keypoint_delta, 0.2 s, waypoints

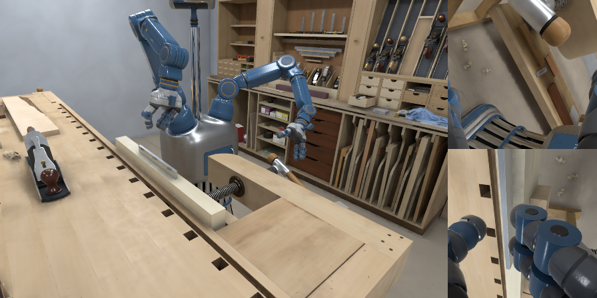R -201 285 874, -21 96 -17, 76 28 59, 19, tips 0 -42 116, 15 -1 115, -15 -1 115. L 297 457 1120, -47 47 -75, -69 -73 -2, 115, tips 0 72 116, 15 -71 117, -15 -71 117. Camera 1360, 1 39 92, 100 -1 0

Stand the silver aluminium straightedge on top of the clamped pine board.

done
